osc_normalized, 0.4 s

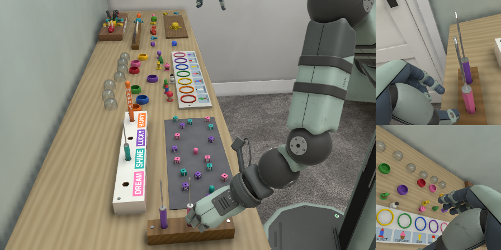R 547 -264 330, 0 0 -100, 97 -26 0, 81, tips 13 -10 103, 18 89 104, 3 90 105, -11 90 102. L 441 500 90, 37 -34 -87, -67 -74 1, 16, tips 13 -19 105, 13 -59 105, 5 -36 62, -9 -34 55. Base. Camera 361 940 600, 19 -82 -54, -98 -22 -1

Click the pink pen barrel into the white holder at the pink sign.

[-0.001, -0.003, 0.000, 0.000, 0.000, 0.000, -1.00, 0.000, 0.000, 0.000, 0.000, 0.000, 0.000, 0.000, 0.000, 0.000, 0.000, 0.000, 0.000, 0.001, -0.005, 0.001, 0.000, 0.000, 0.000, 0.61, 0.000, 0.000, 0.000, 0.000, 0.000, 0.000, 0.000, 0.000, 0.000, 0.000, 0.000, 0.000, 0.000, 0.000, 0.000]
